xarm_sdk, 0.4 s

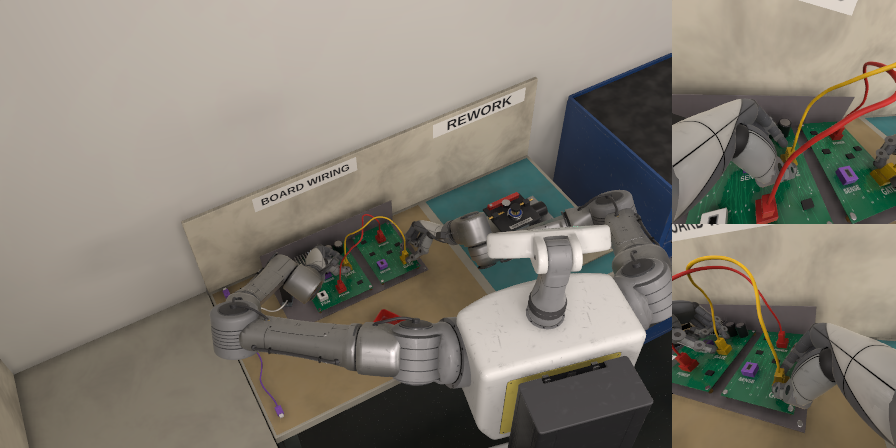R 615 108 42, -10 62 -78, 98 18 1, 6, tips 16 34 133, 17 65 135, 7 49 68, -11 47 60. L 633 285 48, 17 -67 -73, -97 -24 0, 15, tips 15 -28 134, 16 -73 135, 7 -46 80, -11 -44 71. Base. Camera -628 442 1690, 65 -8 -76, -23 -97 -10
right.set_servo_cartesian([614.7, 108.4, 41.5, 179.0, -39.0, 101.2])
right.set_gripper_position(53)
right.move_thumb(16.0, 34.4, 133.3)
right.move_index(17.3, 65.3, 134.7)
right.move_middle(6.6, 48.9, 67.9)
right.move_ring(-10.7, 46.8, 60.3)
left.set_servo_cartesian([633.2, 285.2, 47.6, -179.8, -43.4, -76.4])
left.set_gripper_position(124)
left.move_thumb(14.9, -28.4, 134.1)
left.move_index(16.2, -73.0, 135.2)
left.move_middle(6.6, -46.4, 79.6)
left.move_ring(-10.8, -43.5, 71.3)
base.move(0.0, 0.0, 0.0)

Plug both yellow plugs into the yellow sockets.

right.set_servo_cartesian([614.6, 108.0, 46.1, 179.3, -39.1, 101.5])
right.set_gripper_position(94)
right.move_thumb(16.0, 31.2, 133.1)
right.move_index(17.3, 68.5, 134.6)
right.move_middle(6.6, 47.9, 71.4)
right.move_ring(-10.7, 45.8, 64.8)
left.set_servo_cartesian([633.1, 285.1, 47.4, -179.8, -43.4, -76.4])
left.move_thumb(14.4, -28.0, 133.9)
left.move_index(15.9, -72.4, 135.0)
left.move_middle(6.5, -46.7, 80.0)
left.move_ring(-10.8, -43.5, 71.4)
base.move(0.0, 0.1, 0.0)
